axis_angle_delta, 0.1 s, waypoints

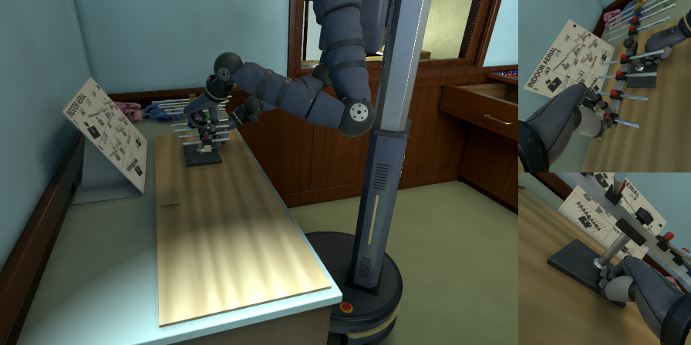R 474 166 791, 26 24 -93, 71 60 36, 0, tips 34 67 99, 20 42 63, 5 40 64, -10 37 58, -22 37 54. L 343 388 949, 1 0 -100, -99 17 -1, 0, tips 14 -35 123, 21 -55 125, 6 -45 63, -10 -43 56, -22 -42 51. Base. Camera -165 1140 1298, 37 -81 -46, -91 -41 -1

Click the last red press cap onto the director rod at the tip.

right position: -0.1 -0.5 -1.6; rotation: -0.94 0.17 -0.31 1.7; thumb: -0.1 -1.2 0.9; index: 0.0 -0.1 0.1; middle: 0.0 0.0 0.0; ring: 0.0 0.0 0.1; little: 0.0 0.0 0.1
left position: 0.1 0.2 -0.9; rotation: -0.22 0.97 0.10 0.5; thumb: 0.6 -2.1 -0.8; index: -0.1 2.0 -1.0; middle: 0.0 0.0 0.0; ring: 0.0 0.0 0.0; little: 0.0 0.0 0.0
base: 0.0 0.0 0.0
